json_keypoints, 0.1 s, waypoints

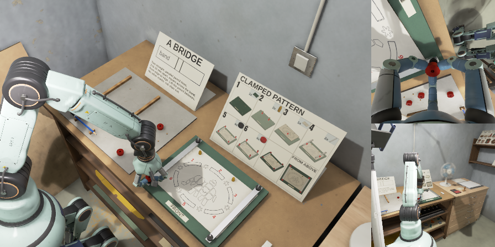R 311 -245 55, 0 0 -100, -58 82 1, 21, tips 0 -20 131, 16 9 131, -16 8 131. Base. Camera -45 -781 1147, 44 45 -78, 72 -70 1
{"arm": {"points": [311.8, -244.9, 175.2, 323.1, -261.4, 55.1, 299.4, -227.7, 55.3], "thumb": [0.0, -20.1, 131.4], "index": [16.1, 8.6, 130.9], "middle": [-15.8, 7.8, 130.8]}, "base": [0.0, 0.0, 0.000]}

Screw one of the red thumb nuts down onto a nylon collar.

{"arm": {"points": [312.2, -244.5, 177.1, 319.0, -255.7, 57.0, 303.3, -233.3, 57.1], "thumb": [0.0, -16.1, 129.3], "index": [8.1, 4.9, 127.3], "middle": [-9.4, 5.2, 128.5]}, "base": [0.0, 0.4, 0.000]}
